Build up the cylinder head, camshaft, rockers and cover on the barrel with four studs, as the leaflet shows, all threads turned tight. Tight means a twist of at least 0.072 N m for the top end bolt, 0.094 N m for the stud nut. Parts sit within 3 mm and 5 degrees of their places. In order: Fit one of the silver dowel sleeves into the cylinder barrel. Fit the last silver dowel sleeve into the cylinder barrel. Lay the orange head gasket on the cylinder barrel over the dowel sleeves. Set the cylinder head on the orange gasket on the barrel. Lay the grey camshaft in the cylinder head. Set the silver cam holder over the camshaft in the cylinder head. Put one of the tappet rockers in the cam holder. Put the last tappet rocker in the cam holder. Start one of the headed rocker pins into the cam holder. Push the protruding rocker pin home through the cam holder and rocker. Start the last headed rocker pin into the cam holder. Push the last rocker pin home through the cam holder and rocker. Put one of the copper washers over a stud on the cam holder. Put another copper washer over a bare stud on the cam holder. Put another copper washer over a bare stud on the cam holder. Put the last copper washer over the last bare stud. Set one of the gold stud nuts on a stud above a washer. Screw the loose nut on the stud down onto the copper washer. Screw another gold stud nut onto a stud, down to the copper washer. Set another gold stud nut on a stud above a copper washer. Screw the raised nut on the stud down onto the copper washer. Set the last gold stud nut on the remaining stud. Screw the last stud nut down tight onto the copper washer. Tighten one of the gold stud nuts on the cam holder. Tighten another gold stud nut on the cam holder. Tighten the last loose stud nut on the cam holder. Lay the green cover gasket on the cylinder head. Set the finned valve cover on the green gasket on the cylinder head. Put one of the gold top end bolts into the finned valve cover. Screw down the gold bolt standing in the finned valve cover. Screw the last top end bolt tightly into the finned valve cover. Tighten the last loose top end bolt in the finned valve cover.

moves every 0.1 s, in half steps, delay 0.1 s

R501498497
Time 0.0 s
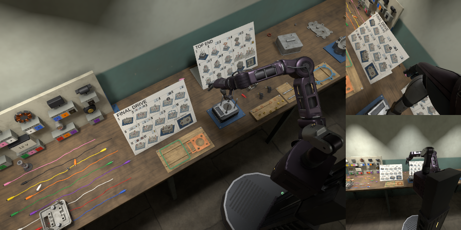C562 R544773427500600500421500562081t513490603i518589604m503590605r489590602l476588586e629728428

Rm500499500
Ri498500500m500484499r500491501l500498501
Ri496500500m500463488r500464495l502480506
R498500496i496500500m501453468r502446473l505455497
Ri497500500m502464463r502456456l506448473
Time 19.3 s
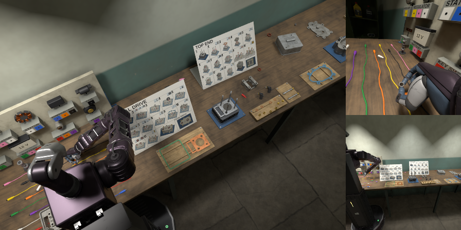C562 R348835362485587453405499530003t514527590i515547592m505538553r491536547l482535543e429758390

R581446531497504499500e578438525
R581444531499506498500e582436519
R582446532500506500500e578434512
R584446533500504500500e577428506
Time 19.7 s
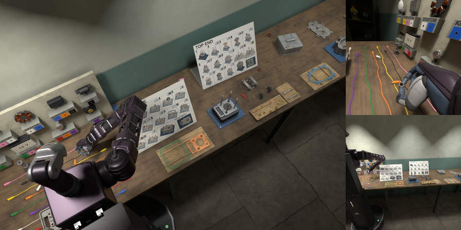C562 R366823369483587454406500534003t514527590i515547592m505538553r491536547l482535543e448746395

R583444531499504498500
R583444531499506498500
R576448531
R547470517497502499500
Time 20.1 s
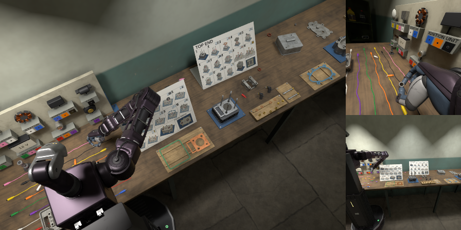C562 R385811377480587455408499538003t514527590i515547592m505538553r491536547l482535543e465730395

R514490506
hold
hold
R499500498
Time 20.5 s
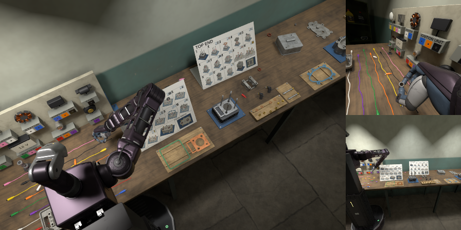C562 R391807379480587454408500539003t514527590i515547592m505538553r491536547l482535543e469723394

hold
B498498500
R499500498 B492493500
B484485500
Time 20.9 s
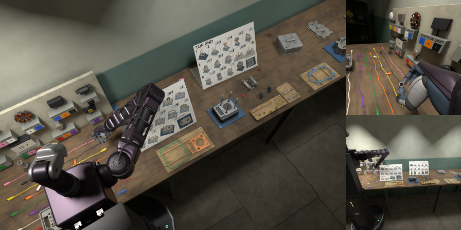C562 R391807379480587454408500539003t514527590i515547592m505538553r491536547l482535543e469723394

B475477500
B467469501
B461464501
B457460500
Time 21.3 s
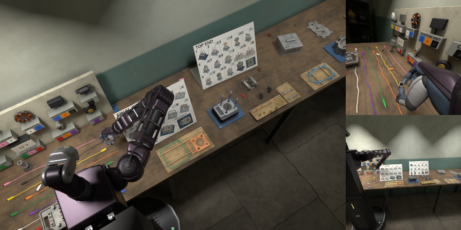C562 R404807375481587454408500539003t514527590i515547592m505538553r491536547l482535543e482723390

B455458500
B453456501
B454457501
B455458500
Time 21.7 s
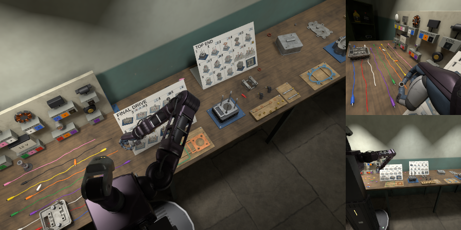C562 R430807367481587454408500539003t514527590i515547592m505538553r491536547l482535543e508723382

B459462500
B464467500
B469472500
B477478500
